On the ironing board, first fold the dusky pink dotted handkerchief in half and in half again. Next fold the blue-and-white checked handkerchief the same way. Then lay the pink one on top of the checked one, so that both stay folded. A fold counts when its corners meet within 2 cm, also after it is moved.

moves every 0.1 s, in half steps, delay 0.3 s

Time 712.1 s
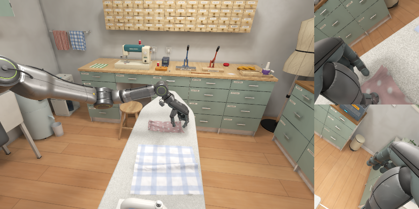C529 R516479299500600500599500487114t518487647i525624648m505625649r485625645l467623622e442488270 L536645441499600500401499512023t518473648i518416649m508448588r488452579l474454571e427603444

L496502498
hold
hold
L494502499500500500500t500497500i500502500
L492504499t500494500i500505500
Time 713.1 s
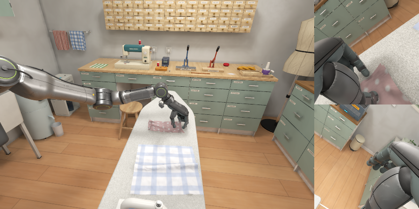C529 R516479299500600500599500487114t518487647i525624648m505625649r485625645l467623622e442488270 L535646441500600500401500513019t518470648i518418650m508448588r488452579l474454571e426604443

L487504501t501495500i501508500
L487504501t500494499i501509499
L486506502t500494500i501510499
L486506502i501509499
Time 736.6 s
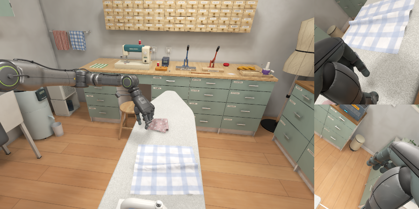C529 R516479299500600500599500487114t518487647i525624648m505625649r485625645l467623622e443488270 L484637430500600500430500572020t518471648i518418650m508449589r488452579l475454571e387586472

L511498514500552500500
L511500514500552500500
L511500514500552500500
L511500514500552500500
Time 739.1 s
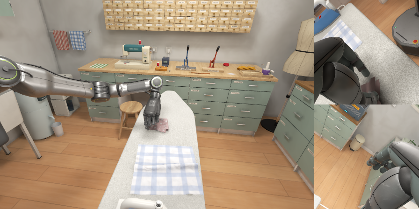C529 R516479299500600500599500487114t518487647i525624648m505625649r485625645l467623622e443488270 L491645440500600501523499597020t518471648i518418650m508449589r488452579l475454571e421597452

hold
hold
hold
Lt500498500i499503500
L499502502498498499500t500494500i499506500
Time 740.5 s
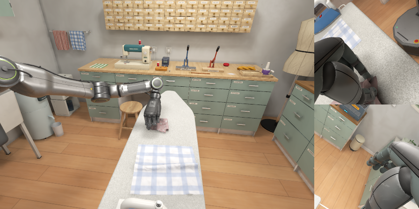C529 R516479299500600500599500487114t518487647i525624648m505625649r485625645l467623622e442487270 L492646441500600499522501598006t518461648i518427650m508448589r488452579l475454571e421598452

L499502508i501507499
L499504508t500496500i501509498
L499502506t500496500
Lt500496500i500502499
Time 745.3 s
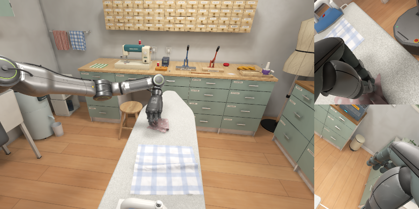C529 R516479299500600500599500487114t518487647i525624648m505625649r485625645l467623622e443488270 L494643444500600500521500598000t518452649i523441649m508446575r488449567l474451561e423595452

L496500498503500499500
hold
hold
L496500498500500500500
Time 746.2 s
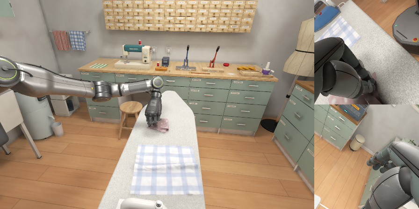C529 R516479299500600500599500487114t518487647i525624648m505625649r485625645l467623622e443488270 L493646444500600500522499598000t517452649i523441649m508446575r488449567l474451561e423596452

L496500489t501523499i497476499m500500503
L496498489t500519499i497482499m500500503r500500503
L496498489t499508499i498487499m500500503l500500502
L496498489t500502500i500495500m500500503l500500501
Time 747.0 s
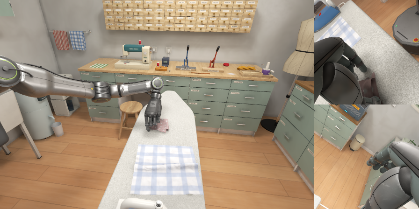C529 R516479299500600500599500487114t518487647i525624648m505625649r485625645l467623622e442488270 L493646442500600500522500598037t518481647i517405648m508448588r488452579l474454571e422597452

L495498491
L495500491i500503500
L496498489
L496496489t500499500
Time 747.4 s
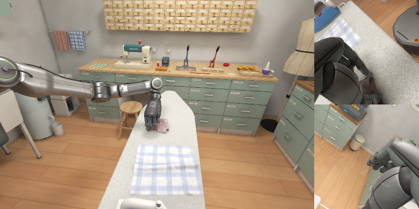C529 R516479299500600500599500487114t518487647i525624648m505625649r485625645l467623622e442488270 L492646440500600500522499598026t518475648i518414649m508448588r488452579l474454571e421598452

L495478491i500499500
L498458495
L511440500500498500500t500501500i500498500
L525434507500494500500
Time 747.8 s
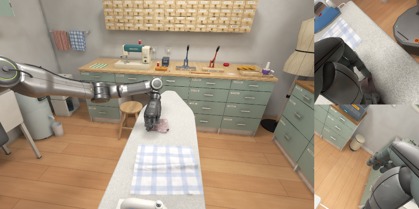C529 R516479299500600500599500487114t518487647i525624648m505625649r485625645l467623622e442488270 L492646439500600500522500598024t518474648i518416649m508448588r488452579l474454571e421598452

L543442510500492500500
L549454513498492499500t500501500
L540472509500494500500
L522484505500496500500
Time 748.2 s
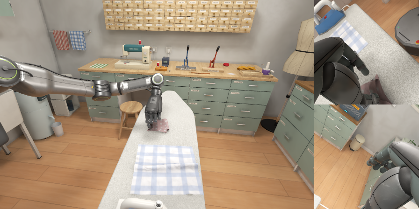C529 R516479299500600500599500487114t518487647i525624648m505625649r485625645l467623622e442488270 L494638440500600500520500598026t518475648i518414649m508448588r488452579l474454571e422595453

hold
hold
hold
hold
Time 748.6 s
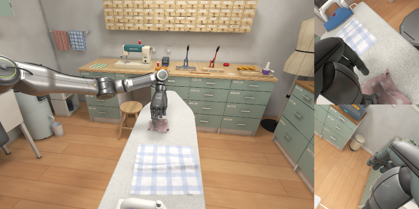C529 R516479299500600500599500487114t518487647i525624648m505625649r485625645l467623622e443488270 L501634441500600500517500599026t518475648i518414649m508448588r488452579l474454571e429591450

hold
hold
L499498497
L499498497
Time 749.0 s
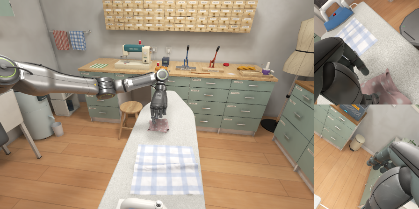C529 R516479299500600500599500487114t518487647i525624648m505625649r485625645l467623622e443488270 L500634442500600500517500599026t518475648i518414649m508448588r488452579l474454571e429590450

hold
hold
hold
L486512492501502498500t500501500i499498500
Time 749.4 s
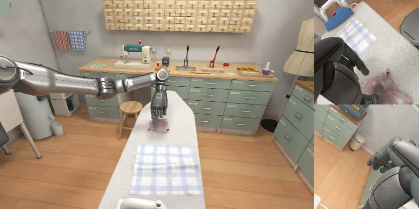C529 R516479299500600500599500487114t518487647i525624648m505625649r485625645l467623622e443488270 L501634441500600500517500599026t518475648i518414649m508448588r488452579l474454571e430590450

L473526486503506499500
L462540481503508499500
L461544480503510499500
L468542484
L477538488503504499500
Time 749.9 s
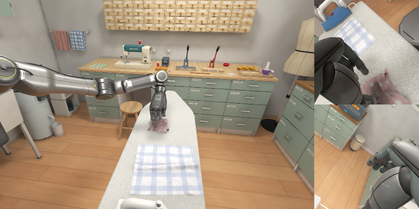C529 R516479299500600500599500487114t518487647i525624648m505625649r485625645l467623622e443488270 L499637440500600501518499598028t518476648i518413649m508448588r488452579l474454571e428592450

L486532492
L492528494
L495520498
hold
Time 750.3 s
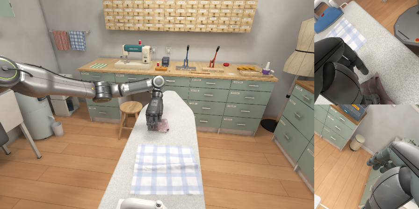C529 R516479299500600500599500487114t518487647i525624648m505625649r485625645l467623622e442488270 L495643438501600502522498598028t518476648i518412649m508448588r488452579l474454571e424597451

Lt500501500
L498502499
L498502499500500500500
Li501499500
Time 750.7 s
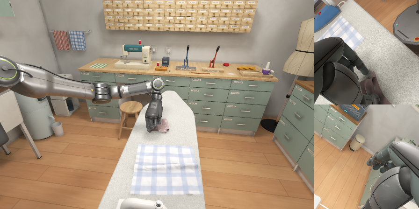C529 R516479299500600500599500487114t518487647i525624648m505625649r485625645l467623622e443488270 L494646438501600502522498598028t518476648i517413649m508448588r488452579l474454571e423599450

hold
Li501499501
Lt500499500i500500501
L497502501500500500500t500495500i500504500
L498504504i500505500
L499504506t500496500
L500504509500500500500t500496500i500506500
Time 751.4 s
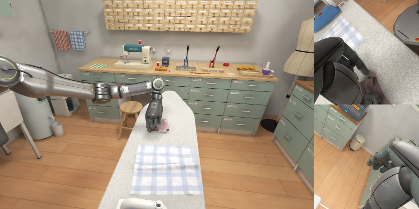C529 R516479299500600500599500487114t518487647i525624648m505625649r485625645l467623622e442488270 L494646438501600501522498598028t518476648i518413649m508448588r488452579l474454571e423599450

L500504509t500496500i500507500
L500504511t500496500i500507500
Lt499496500i500508499
L498504510t500496500i501509499
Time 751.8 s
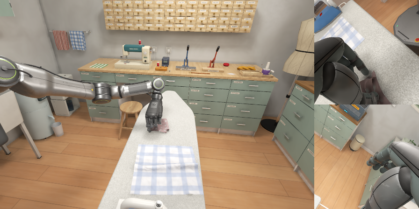C529 R516479299500600500599500487114t518487647i525624648m505625649r485625645l467623622e442488270 L494646438500600501522499598023t518471648i518414650m508448588r488452579l474454571e423598450

L499504508t500496500i501509499
L499504508t500497500
L499504508t500497500i501505500
L499504508t500497500i501505500
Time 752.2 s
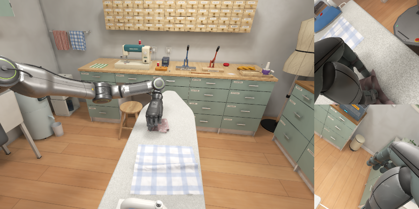C529 R516479299500600500599500487114t518487647i525624648m505625649r485625645l467623622e442487270 L495646440500600500522500598014t518466648i518420649m508448588r488452579l474454571e424598450

L499504508t500497500i501506500
L499504508t499496500i500508499
L499504508i500509499
L499504508t500496500i501508499
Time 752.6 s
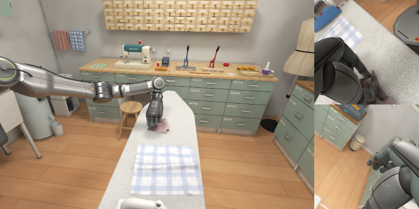C529 R516479299500600500599500487114t518487647i525624648m505625649r485625645l467623622e442487270 L495646441501600500522499598008t518462648i518424650m508448588r488452579l474454571e424597450

L499504508t500496500i501507499
L499504508i501508499
Lt500496500
L498504505t500496500i501507499
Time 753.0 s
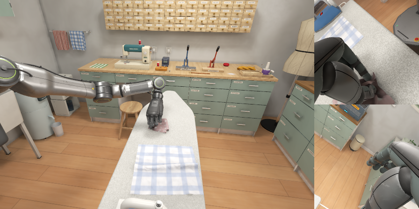C529 R516479299500600500599500487114t518487647i525624648m505625649r485625645l467623622e442487270 L495646442500600500522500598001t518457648i519430650m508448588r488452579l474454571e425597450

Lt500496500i501507499
Lt500495500i501507499
L497500501t500495500i502508498
L497496501i501505499
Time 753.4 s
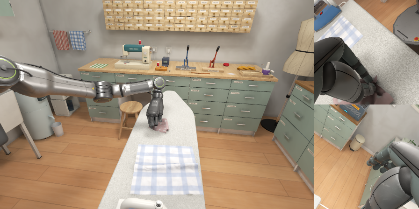C529 R516479299500600500599500487114t518487647i525624648m505625649r485625645l467623622e442487270 L495646443501600500522500598000t518453648i519434650m508448588r488452579l474454571e425596450

L502484501t500493498i501511497m500500499r500500499
L506470501t501488495i502517494m500500496r500500496l501500497
L511456500t501484494i503520493
L512450499t501483494m500500496r500500496l501499497
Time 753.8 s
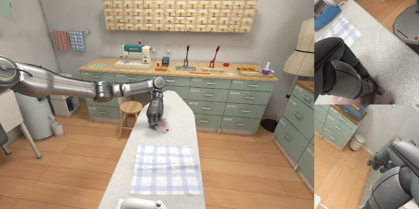C529 R516479299500600500599500487114t518487647i525624648m505625649r485625645l467623622e442487270 L496646443501600501522499598000t518451649i520434651m508448588r488452579l474454571e425596450

L512450499t501482494i503518494m500500496r500500497l501499497
L511454500m500500496r500500497l501499497
L506466501m500500496r500500497l500500497
L503480499m500500496r500499497l500500497
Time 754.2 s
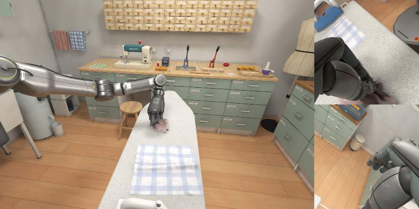C529 R516479299500600500599500487114t518487647i525624648m505625649r485625645l467623622e443488270 L497641444500600501522499598000t518453649i519437650m508448584r488452575l475453568e427594450

Lm500500497r500499497
Lm500499497r500499497l500499498
hold
Lm500499498r499499498l500499499
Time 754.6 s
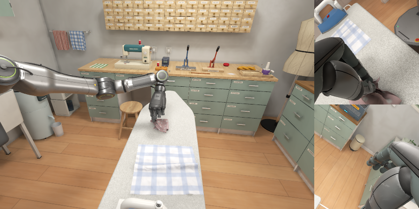C529 R516479299500600500599500487114t518487647i525624648m505625649r485625645l467623622e443488270 L499636444500600501522499598000t518452649i519436650m508448578r489452571l475453564e429591450

Ll500499499
Lr499498499l500499499
L503490497500498500500r500498499
L517478497500492500500
L532466497500488500500
L543458497498484499500
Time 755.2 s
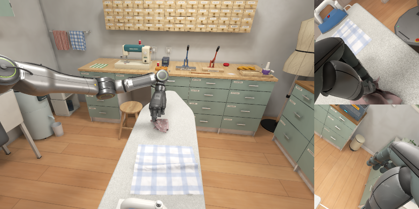C529 R516479299500600500599500487114t518487647i525624648m505625649r485625645l467623622e443488270 L499636444500600501522499598000t518452649i519436650m508447575r488450567l474451561e429591450

L548458495498482499500
L549462493500480500500
L550468491500478500500
L551472490501478498500
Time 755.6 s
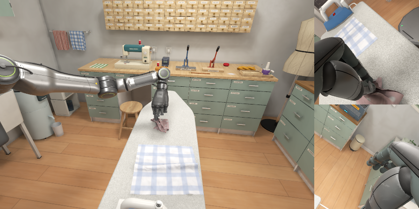C529 R516479299500600500599500487114t518487647i525624648m505625649r485625645l467623622e443488270 L503632444500600500517500599000t518452649i519436650m508447575r488449567l474450561e433588449

L550476491501478498500
L548480491501478498500
L536484492501482498500
L523488493
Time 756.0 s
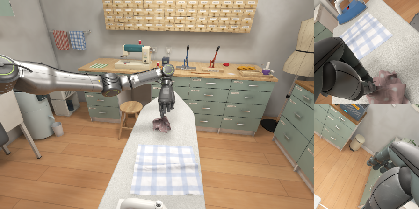C529 R516479299500600500599500487114t518487647i525624648m505625649r485625645l467623622e443488270 L512627443500600500506500600000t518452649i519436650m508447575r488449567l474450561e439583445

L509492495
hold
hold
hold
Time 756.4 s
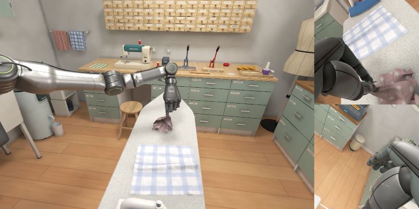C529 R516479299500600500599500487114t518487647i525624648m505625649r485625645l467623622e443488270 L519625442500600500496500600000t518453649i519436650m508447575r488449567l474450561e444580442

hold
hold
L493496497
hold
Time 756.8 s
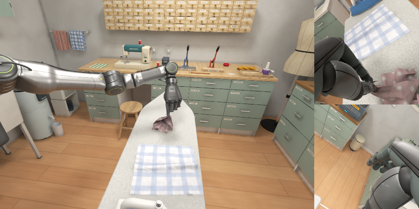C529 R516479299500600500599500487114t518487647i525624648m505625649r485625645l467623622e443488270 L519624442501600500495500600000t518452649i519436650m508447575r488449567l474450561e444579442

hold
hold
hold
hold
L478504499500506500500
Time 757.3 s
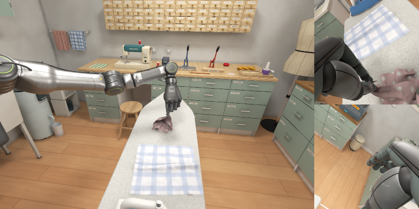C529 R516479299500600500599500487114t518487647i525624648m505625649r485625645l467623622e443488270 L519624442501600500495500600000t518452649i519436650m508447575r488449567l474450561e444580442

L462510503500512500500
L443518505500520500500
L438522507500522500500
L438526507500520500500
L443528505500516500500
L446532504499514502500
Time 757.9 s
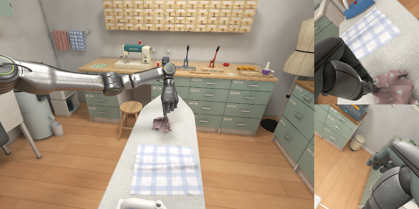C529 R516479299500600500599500487114t518487647i525624648m505625649r485625645l467623622e443488270 L514626443501600500502500600000t518452649i519436650m508447575r488449567l474450561e441582445

L450534504499512502500
L453536503499510502500
L460538502500508500500
L471544500500506500500
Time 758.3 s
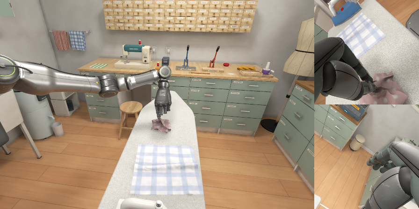C529 R516479299500600500599500487114t518487647i525624648m505625649r485625645l467623622e443488270 L505631444501600500511500599000t518452649i519436650m508447575r488449567l474450561e434587449

L484548497
L493544497
L497538497
L499530497
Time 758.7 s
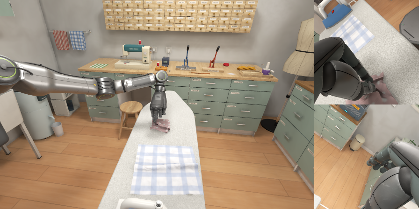C529 R516479299500600500599500487114t518487647i525624648m505625649r485625645l467623622e443488270 L500638444500600500516500599000t518452649i519436650m508447575r488449567l474450561e428591451

L497526497503500499500
hold
L496508498
hold
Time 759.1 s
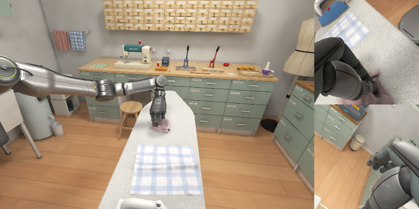C529 R516479299500600500599500487114t518487647i525624648m505625649r485625645l467623622e443488270 L500644444500600500516500599000t518453649i519436650m508447575r488449567l474450561e428594449

hold
hold
hold
hold
hold
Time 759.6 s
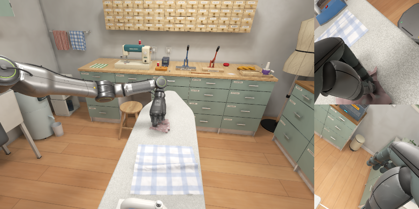C529 R516479299500600500599500487114t518487647i525624648m505625649r485625645l467623622e443488270 L499646444500600501516499599000t518452649i519436650m508447575r488449567l474450561e428595448

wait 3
L498500495
L497500492t501491497i502509497m500501503r500501502l501501502
L496500489t500508499i499490501m500501507r500503507l501501504
L496500489t500519499i499482499m500503510r500502506l501503507
